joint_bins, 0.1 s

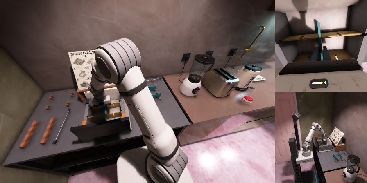R joints -34 30 111 0 39 34, 470 278 115, 0 0 -100, 0 -100 0, 15. Torso joints 566. Base. Camera 3 133 739, 68 -15 -71, -21 -98 0

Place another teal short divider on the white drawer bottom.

130 123 128 130 133 128 34 128 128 128 128
